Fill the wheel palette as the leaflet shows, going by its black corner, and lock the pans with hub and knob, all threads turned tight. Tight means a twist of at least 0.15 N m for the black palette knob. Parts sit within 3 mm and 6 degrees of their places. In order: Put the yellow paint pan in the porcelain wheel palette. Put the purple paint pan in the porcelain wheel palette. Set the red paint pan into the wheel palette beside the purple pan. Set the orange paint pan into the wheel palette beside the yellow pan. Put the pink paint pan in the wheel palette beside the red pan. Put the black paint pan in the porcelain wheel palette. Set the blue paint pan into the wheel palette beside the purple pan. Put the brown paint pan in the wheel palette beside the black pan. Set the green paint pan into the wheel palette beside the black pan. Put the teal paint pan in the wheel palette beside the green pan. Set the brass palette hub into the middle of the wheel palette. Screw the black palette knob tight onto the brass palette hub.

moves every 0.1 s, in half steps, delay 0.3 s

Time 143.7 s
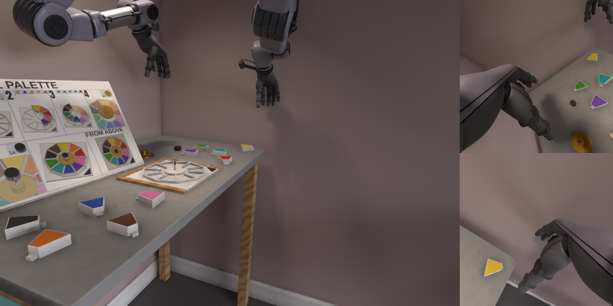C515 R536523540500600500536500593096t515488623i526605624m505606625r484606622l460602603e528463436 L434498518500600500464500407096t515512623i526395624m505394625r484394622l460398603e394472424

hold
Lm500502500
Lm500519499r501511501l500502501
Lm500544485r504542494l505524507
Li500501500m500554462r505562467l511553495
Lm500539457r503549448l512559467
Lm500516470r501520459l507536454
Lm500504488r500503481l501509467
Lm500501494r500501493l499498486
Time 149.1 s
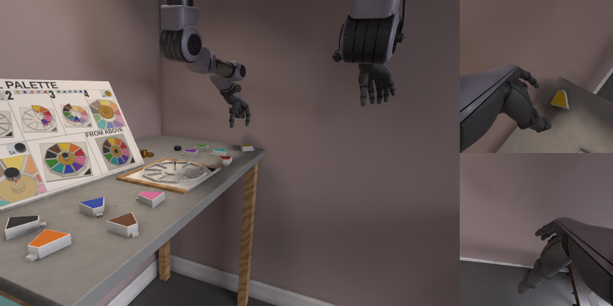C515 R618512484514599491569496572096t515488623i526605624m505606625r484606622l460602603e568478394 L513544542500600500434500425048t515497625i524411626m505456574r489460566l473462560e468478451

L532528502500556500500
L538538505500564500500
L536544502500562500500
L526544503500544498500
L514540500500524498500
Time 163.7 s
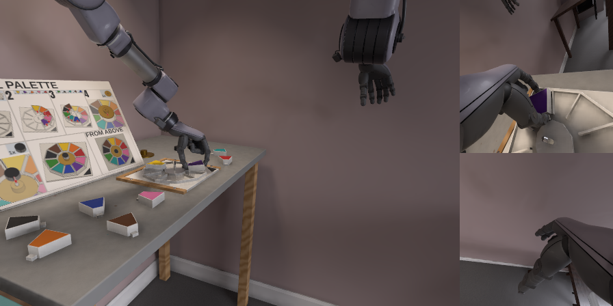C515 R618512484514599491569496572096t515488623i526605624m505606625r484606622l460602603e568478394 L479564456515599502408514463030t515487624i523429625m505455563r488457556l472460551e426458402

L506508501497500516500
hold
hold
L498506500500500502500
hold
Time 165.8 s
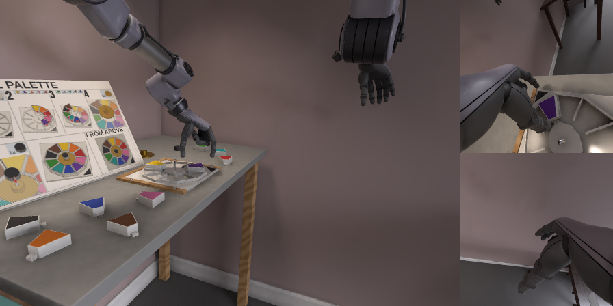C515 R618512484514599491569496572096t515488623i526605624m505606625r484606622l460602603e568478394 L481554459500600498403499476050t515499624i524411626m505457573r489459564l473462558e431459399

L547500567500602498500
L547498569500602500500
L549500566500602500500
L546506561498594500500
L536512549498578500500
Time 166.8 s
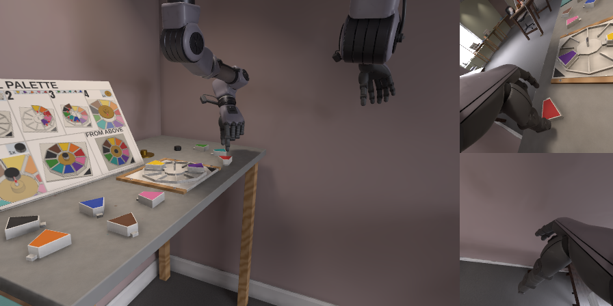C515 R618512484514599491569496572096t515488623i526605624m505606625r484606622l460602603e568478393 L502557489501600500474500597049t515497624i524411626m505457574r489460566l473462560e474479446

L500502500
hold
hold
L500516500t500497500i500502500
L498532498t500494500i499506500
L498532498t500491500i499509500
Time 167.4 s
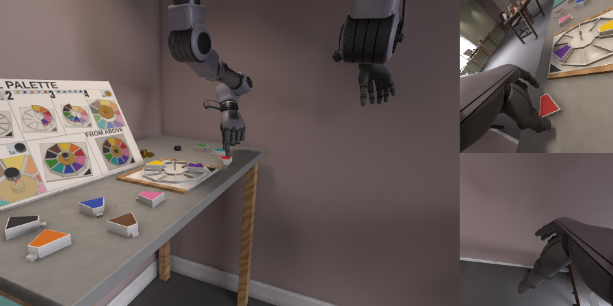C515 R618512484514599491569496572096t515488623i526605624m505606625r484606622l460602603e568478394 L502560489500600500477500597049t515497624i524411626m505457574r489460566l473462560e475479447

L500522500t500490500i499510500
L500514502t500490500i499510500
L500508500t500491500i499505500
Lt500493500i499505500
Lt501502500i500504499
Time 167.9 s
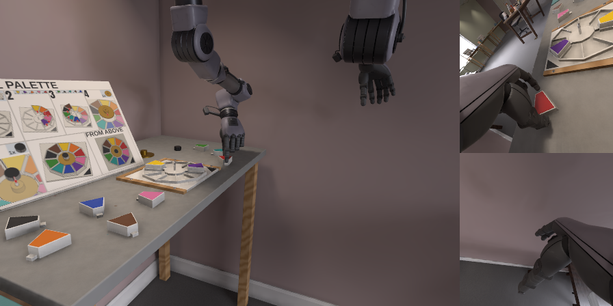C515 R618512484514599491569496572096t515488623i526605624m505606625r484606622l460602603e568478394 L502566489501600500477500597033t515487624i523421626m505457574r489460566l473462560e477478450

L500502498t501498499i499509498m500500498r500500498l500500498
Lt501493499i499512498m500500497r500500497
Lt500490499i499509499m500500497r500500497l500500497
L500498502t501487498i499511498m500500497r500500497
L500484500m500500497r500500497l500500498
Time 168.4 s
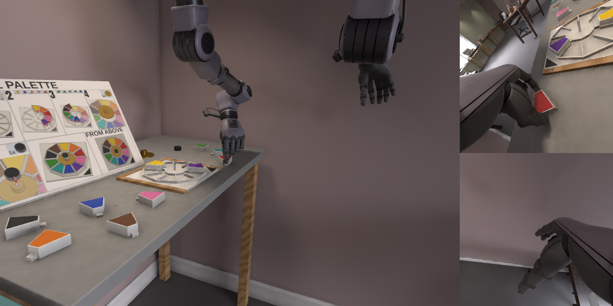C515 R618512484514599491569496572096t515488623i526605624m505606625r484606622l460602603e568478394 L502567489501600500477500597028t515485624i523427625m505457572r489460564l473462558e477478450

L500466500i499512498m500500497r500500497l500500498
L496450497m500500497r500499497l500500498
L491440494502502500500
L471452483504504501500m500500497r500499497l500499498
L451470469506506501500
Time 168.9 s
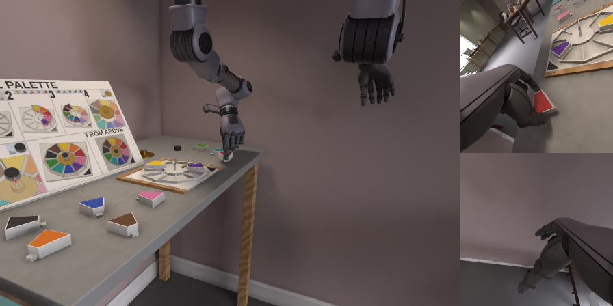C515 R618512484514599491569496572096t515488623i526605624m505606625r484606622l460602603e568478394 L502560489501600500477500597027t514484624i523427626m505457567r488459559l473462555e475479447

L426488457510510502500
L412496448512512502500m500499498r500499499l500499498
L403500442512512502500
L405502443512512500500
L418508449510510500500
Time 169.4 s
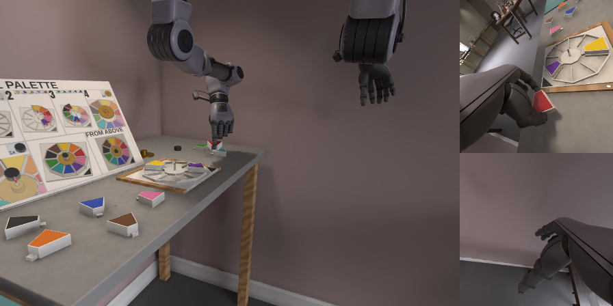C515 R618512484514599491569496572096t515488623i526605624m505606625r484606622l460602603e568478394 L487553480500600508484492598028t514484624i523427626m505456564r488458556l473461552e460478431

L428518457510508500500
L452530471506506501500
L476536486504504501500
L494528497
L498516498
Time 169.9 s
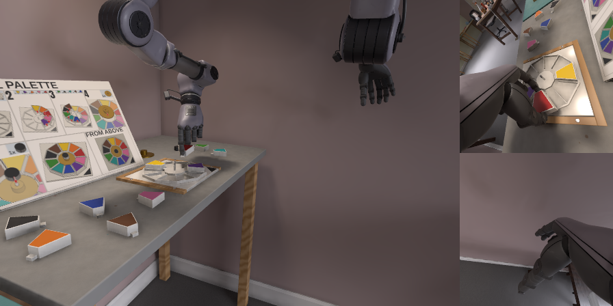C515 R618512484514599491569497572096t515488623i526605624m505606625r484606622l460602603e568478394 L466557467501599517493483598028t514484624i523427626m505456563r488457556l472461551e443472417

L500508500
hold
hold
hold
L500502498498498500500
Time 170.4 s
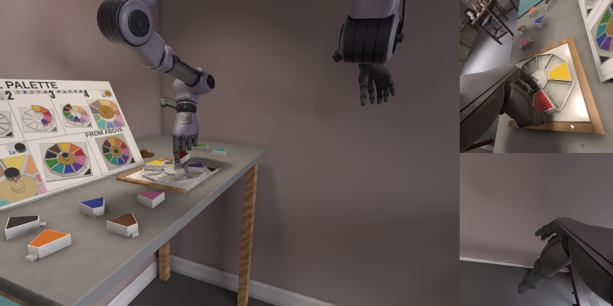C515 R618512484514599491569496572096t515488623i526605624m505606625r484606622l460602603e568478394 L465561467501598518493482598028t514484624i523427626m505456563r488457556l472461551e444472417

L500504498494496499500
L498508498494496499500
L498510500
L500510498498498500500
L501506496496500499500
L500506498488500500500
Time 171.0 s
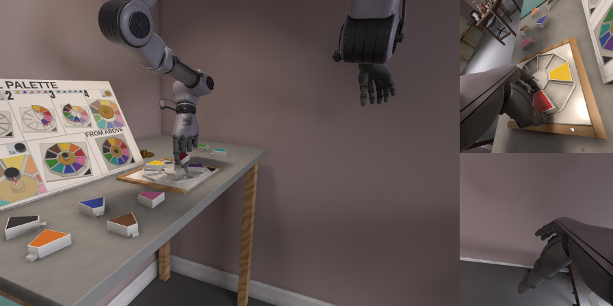C515 R618512484514599491569496572096t515488623i526605624m505606625r484606622l460602603e568478394 L465563466501599514491486599028t514484624i523427626m505456563r488457556l472461551e444473419

L499508504480500500500t503488499l500499500
L501508508477500502500
L501506506484500501500
L502504502490500500500
hold
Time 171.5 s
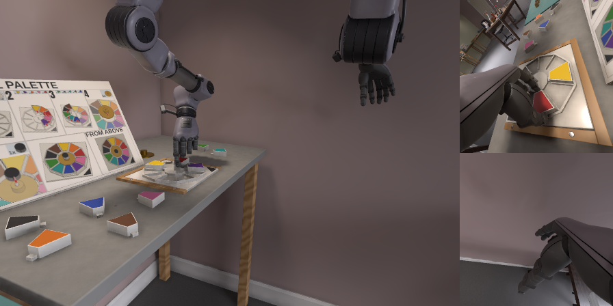C515 R618512484514599491569496572096t515488623i526605624m505606625r484606622l460602603e568478393 L465565466501600502491499600028t515485624i523427626m505456563r488457556l472460551e446475426

hold
Lt501491499i499509498
L500502500t501497500i500503500
Lt500501500i500499500
hold
Lt500501500
L500498500t500501500i500499500
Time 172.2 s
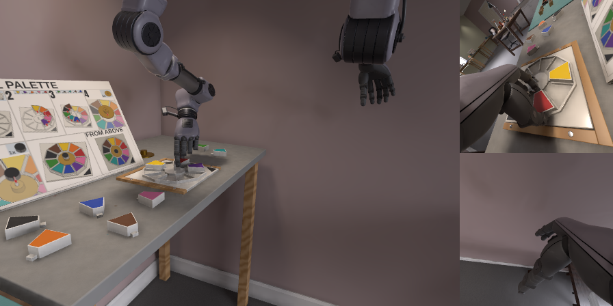C515 R618512484514599491569496572096t515488623i526605624m505606625r484606622l460602603e568478394 L465565467501600497491503600030t515485624i523425626m505456563r488457556l472460551e447476429

L500486500t500504500i500497500
L498470500t500507500i501491500m500501503r500501503l500501502
L494456497t500509500i501490500m500501507r500502506l500501504
L489450492500504502500t500509500i501490500m500502507r500503506l500501504
L468462476501512504500t500509500i501491500m500500506r500501506l500501505
L443476457503520509500t500505500m500499505r500500504l500501504
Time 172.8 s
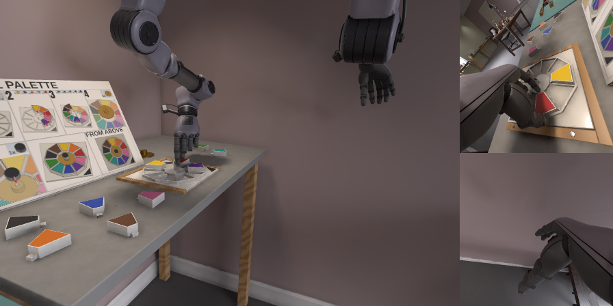C515 R618512484514599491569496572096t515488623i526605624m505606625r484606622l460602603e568478394 L465561466500600497491503600038t515491624i524419626m505456565r488458557l472460552e443474427

L415490438502528513500t500501500r500500503l500501503
L399498425503534515500l500501502
L389500417505538517500m500500501r500500501
L389500417507538516500
L401500428508534514500
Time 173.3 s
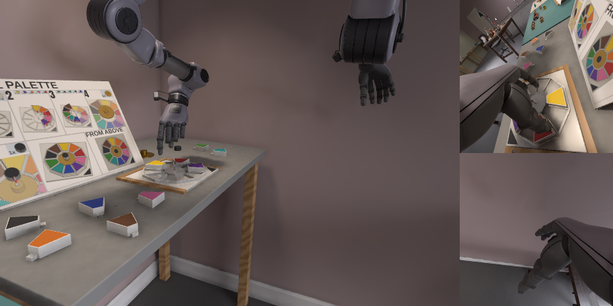C515 R618512484514599491569496572096t515488623i526605624m505606625r484606622l460602603e568478394 L450553456493600500508501600053t515500624i525408626m505456574r489460565l473462559e434467413

L417500439506528511500
L448502460505520507500
L473500479503510505500
L489500492
hold
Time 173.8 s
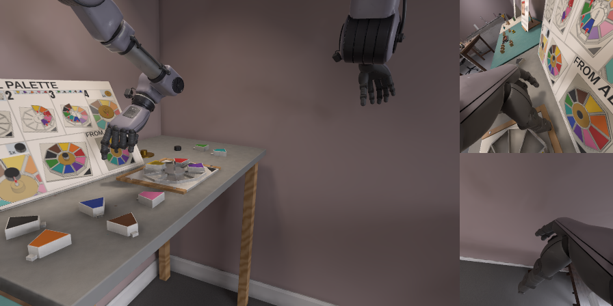C515 R618512484514599491569496572096t515488623i526605624m505606625r484606622l460602603e568478394 L424553437482598509538499592052t515499624i525408626m505456574r489460566l473463560e427455396

hold
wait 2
B500500501
B499497508
B498492521
B498487535
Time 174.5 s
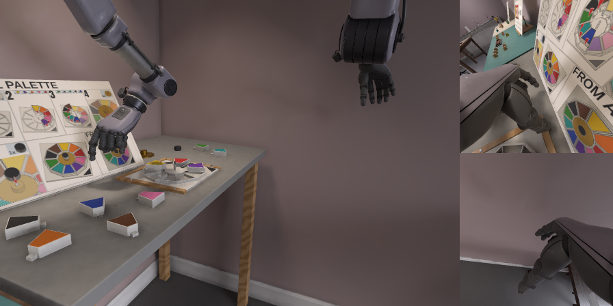C515 R618512484514599491569496572096t515488623i526605624m505606625r484606622l460602603e568478394 L421553435481598510541498591052t515499624i525408626m505456574r489460566l473463560e427454395

B497481549
B497477559
B497474566
B497472571
B496472573
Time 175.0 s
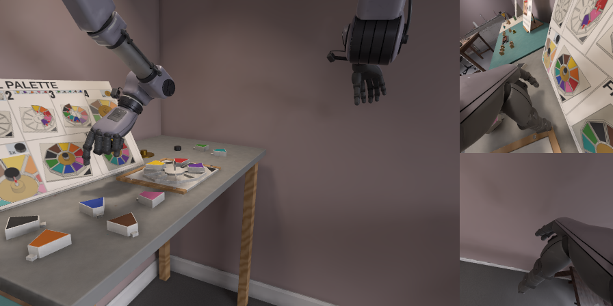C515 R612512492515599493560496580096t515488623i526605624m505606625r484606622l460602603e575478397 L423553420480598508529498596052t515499624i525408626m505456574r489460566l473463560e434454378

B496473569
B497475565
B497479556
B498483544
B498488531
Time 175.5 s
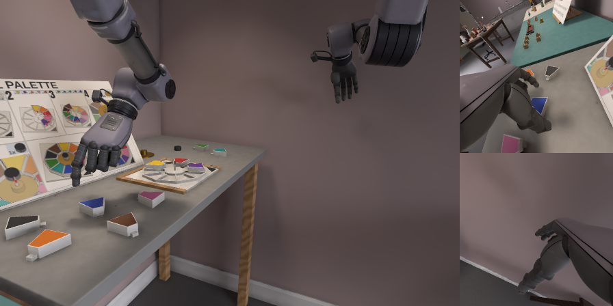C515 R597512507517599497537496593096t515488623i526605624m505606625r484606622l460602603e586478405 L433553387479598503503498600052t515499624i525408626m505456574r489460566l473463560e456454350

B499494516
hold
hold
hold
hold
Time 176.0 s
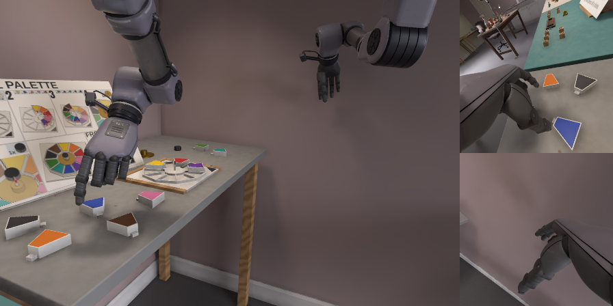C515 R589512512517599499525496597096t515488623i526605624m505606625r484606622l460602603e590478409 L442553373478598500490498600052t515499624i525408626m505456574r489460566l473463560e466454341

hold
L497500491500502500500
L492500478500506502500
L482500452501512506500
L472502428502518511500
L468508415502522511500
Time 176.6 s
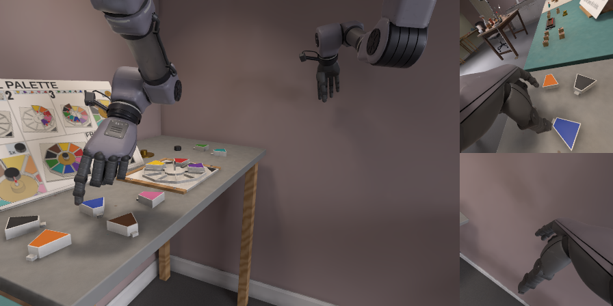C515 R589512513517599499525496597096t515488623i526605624m505606625r484606622l460602603e590478409 L441553372478598500492498600052t515499624i525408626m505456574r489460566l473463560e465453340

L471514422503522509500
L479522446503516507500
L489528472501508504500
L496524489
L498516498
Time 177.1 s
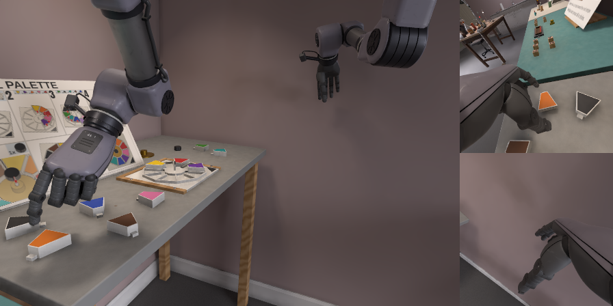C515 R589512512517599499525496597096t515488623i526605624m505606625r484606622l460602603e590478409 L433556354471596506509496600052t515499624i525408626m505456574r489460566l473463560e468445332

hold
hold
hold
hold
hold
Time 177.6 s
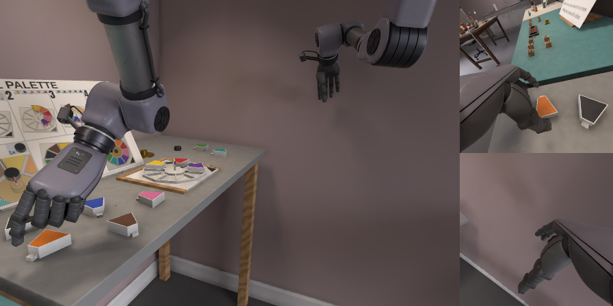C515 R589512512517599499525496597096t515488623i526605624m505606625r484606622l460602603e590478409 L432560351470595507511496599052t515499624i525408626m505456574r489460566l473463560e468447334

L502500500
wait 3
L498516502t500497500i500501500
L498532502500502500500t500493500i499505500
L498532502t500490500i499508500
L500524500t500489500i499510500
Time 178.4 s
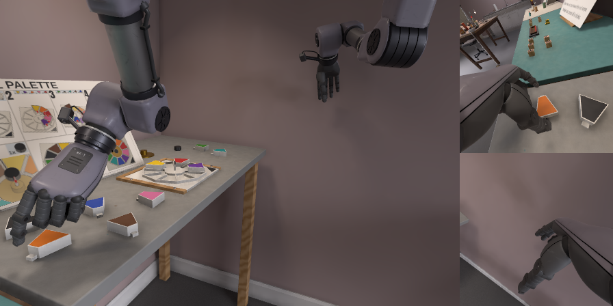C515 R589512512517599499525496597096t515488623i526605624m505606625r484606622l460602603e590478409 L432561351470595507511496599051t515499624i525408626m505456574r489460566l473463560e469448335

L498516500t500489500i499510500
L500508502t500490500i499510500
Lt500501500i500501499
Lt501499500i500505499m500500499r500500499l500500499
L500502500t501494499i499509498m500500497r500500497l500500498
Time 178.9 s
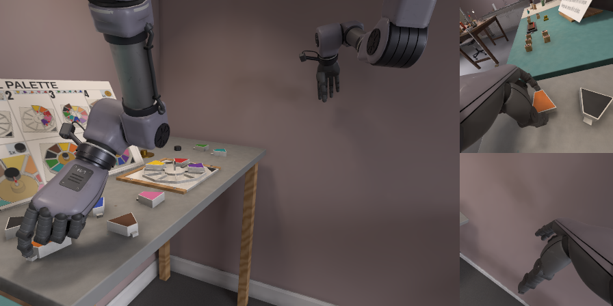C515 R589512513517599499525496597096t515488623i526605624m505606625r484606622l460602603e590478409 L432567352470595507512496599029t515483624i523422626m505456574r489460566l473463560e470452338

Lt501489498i499512498l500500497
Lm500500497r500500497
L500496500t501488498i499511498m500500497r500500497l500500498
L500482500m500500497l500500498
L500466500m500500497r500500497l500500498
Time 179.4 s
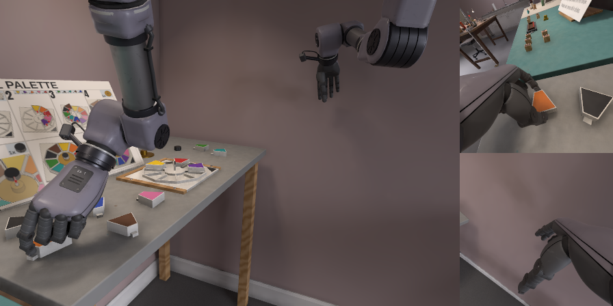C515 R589512512517599499525496597096t515488623i526605624m505606625r484606622l460602603e590478409 L432568352470595507512496599027t515483624i523425625m505456571r489460563l473463557e470453339

L500450502m500500497l500500498
L502442513500498500500t502489499m500500497r500499497l500499498
L508452536502492500500
L513470563504486499500m500500497r500499498l500499498
L520486595504480499500
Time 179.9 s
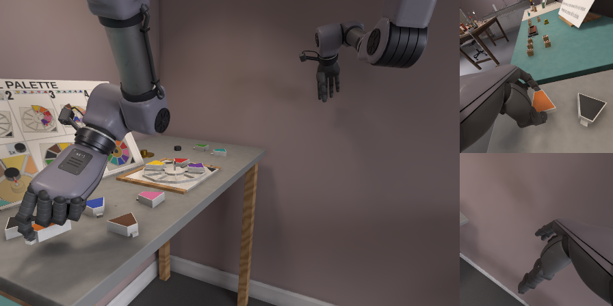C515 R589512512517599499525496597096t515488623i526605624m505606625r484606622l460602603e590478409 L432557353470595507512496599027t514483624i523425625m505456566r489460558l473462554e468446333

L523496614504478501500
L527502625504476501500m500499499r500498499l500499499
L527502625506474499500
L527500623506474499500
L525500622504476501500
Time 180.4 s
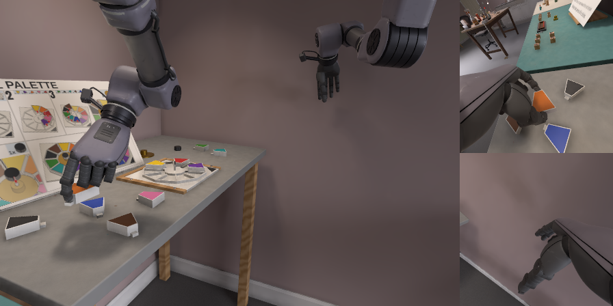C515 R589512512517599500525496597096t515488623i526605624m505606625r484606622l460602603e590478409 L438553378469595505493492599027t514483624i523425625m505456563r488458556l473461551e467456342

L529500625504476501500
L527500623506474501500
L525500620506474501500
L525500620506476501500
L527500625506476501500
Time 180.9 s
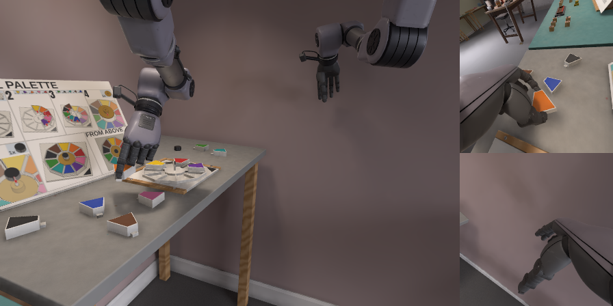C515 R589512513517599500525496597096t515488623i526605624m505606625r484606622l460602603e590478409 L445553412468595503470487594027t514483624i523425625m505455563r488457556l472460551e469471366

L527500623506474501500
L527500623506474501500
L526500618506476501500
L524506608506478501500
L521516591504482501500
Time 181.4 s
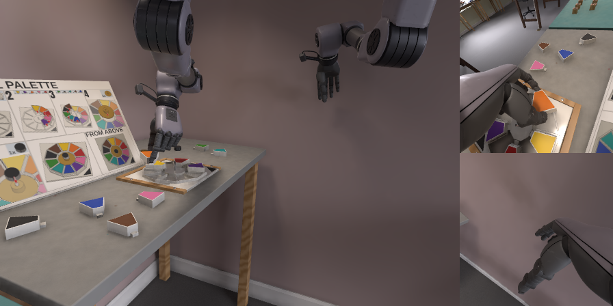C515 R589512513517599500525496597096t515488623i526605624m505606625r484606622l460602603e590478409 L452553445466594499449482584027t514483624i523425625m505455563r488457556l472460551e472479395

L512528559502488500500
L507534530
L503530507
L502518500502500500500
L498508500
